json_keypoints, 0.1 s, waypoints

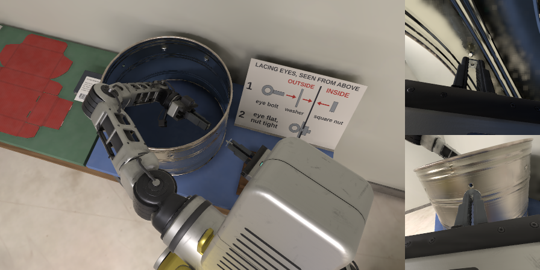R 350 203 196, -2 100 8, 100 2 0, 6. L 348 316 202, 2 -100 0, 71 2 -71, 15. Base. Camera -7 46 1117, 32 25 -91, 64 -77 1
{"right": {"points": [352.4, 83.8, 185.9, 336.7, 203.0, 195.9, 362.7, 203.6, 195.9]}, "left": {"points": [345.2, 436.0, 202.5, 360.0, 316.4, 189.6, 335.2, 315.8, 214.3]}, "base": [0.0, 0.0, 0.000]}

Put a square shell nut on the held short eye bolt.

{"right": {"points": [349.6, 98.9, 194.9, 337.9, 218.6, 200.0, 358.1, 218.9, 200.0]}, "left": {"points": [344.2, 426.7, 204.8, 353.7, 306.9, 196.8, 339.5, 306.5, 210.9]}, "base": [0.2, 0.0, 0.000]}
